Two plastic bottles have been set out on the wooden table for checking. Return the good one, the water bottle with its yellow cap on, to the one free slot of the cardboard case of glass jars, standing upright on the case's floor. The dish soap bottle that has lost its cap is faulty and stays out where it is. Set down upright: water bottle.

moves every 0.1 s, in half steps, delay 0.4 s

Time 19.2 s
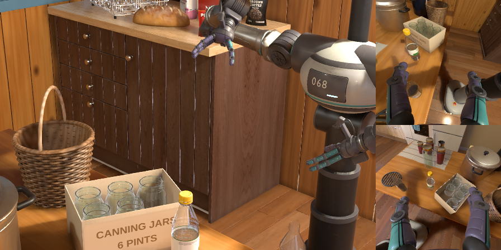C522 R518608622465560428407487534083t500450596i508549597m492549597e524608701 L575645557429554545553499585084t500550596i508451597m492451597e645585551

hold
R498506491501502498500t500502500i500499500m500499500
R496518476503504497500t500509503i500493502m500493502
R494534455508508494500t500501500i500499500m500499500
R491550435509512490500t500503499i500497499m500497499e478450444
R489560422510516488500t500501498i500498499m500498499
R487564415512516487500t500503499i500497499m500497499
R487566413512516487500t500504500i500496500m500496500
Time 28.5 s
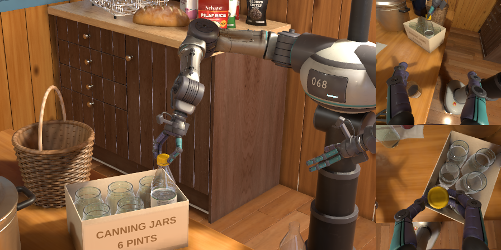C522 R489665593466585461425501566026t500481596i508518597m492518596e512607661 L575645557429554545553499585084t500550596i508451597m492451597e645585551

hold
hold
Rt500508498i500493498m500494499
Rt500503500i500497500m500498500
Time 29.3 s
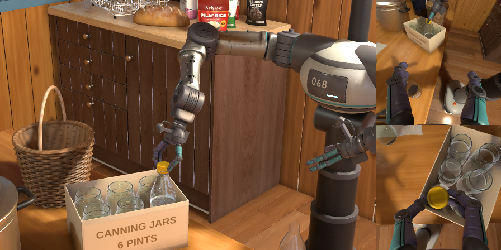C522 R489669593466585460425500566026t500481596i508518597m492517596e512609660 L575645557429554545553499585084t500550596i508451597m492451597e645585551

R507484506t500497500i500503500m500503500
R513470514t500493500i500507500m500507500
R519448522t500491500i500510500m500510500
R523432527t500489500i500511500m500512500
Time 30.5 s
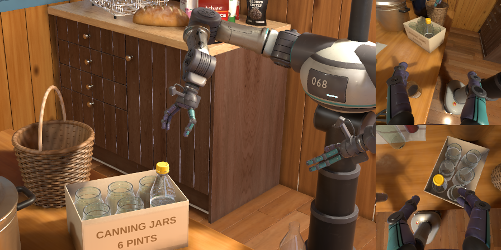C522 R496647602466585460425500566056t500466596i508533597m492533597e514601673 L575645558429554545553499585084t500550596i508451597m492451597e645585551

hold
hold
hold
hold
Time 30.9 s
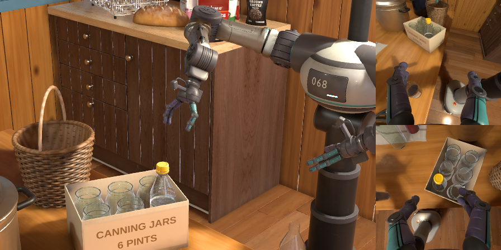C522 R497645602466585460425500566056t500466596i508534597m492533597e514600674 L575645557429554545553499585084t500550596i508451597m492451597e645585551

hold
R500500500
hold
hold
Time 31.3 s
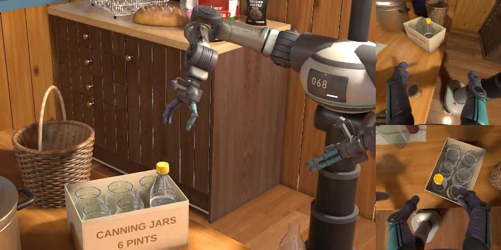C522 R497645602466585460425500566056t500466596i508534597m492533597e514600674 L575645557429554545553499585084t500550596i508451597m492451597e645585551

hold
hold
hold
hold
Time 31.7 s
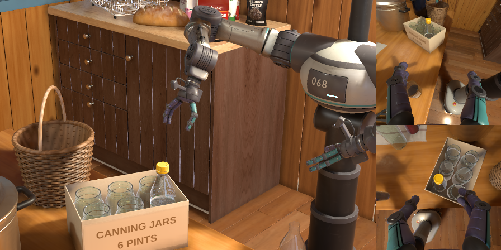C522 R497645602466585460425500566056t500466596i508534597m492533597e514600674 L575645557429554545553499585084t500550596i508451597m492451597e645585551

done
